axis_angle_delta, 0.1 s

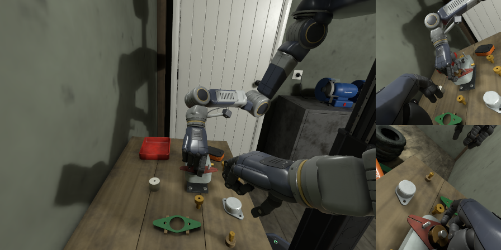R 460 35 67, 0 0 -100, 3 100 0, 28, tips 16 18 107, 16 76 108, 6 45 65, -10 41 58, -21 41 53. L 397 247 171, 16 -27 -95, -47 82 -31, 55, tips 15 -12 124, 24 -82 125, 6 -82 126, -10 -40 66, -21 -39 60. Base. Camera 534 518 430, -6 -92 -39, -100 4 6

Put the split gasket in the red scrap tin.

right position: 0.0 0.0 0.6; rotation: -1.00 -0.08 0.01 0.1; gripper: 1.2; thumb: 0.0 0.4 -0.1; index: 0.1 -0.6 -0.1; middle: 0.0 0.0 0.0; ring: -0.1 0.1 -0.1; little: 0.0 0.0 0.0
left position: 0.0 0.0 0.0; gripper: 5.5; index: 0.0 0.0 0.0; middle: 0.0 0.0 0.0; ring: 0.0 -0.1 0.0; little: 0.0 0.0 0.0
base: 0.0 0.0 0.0
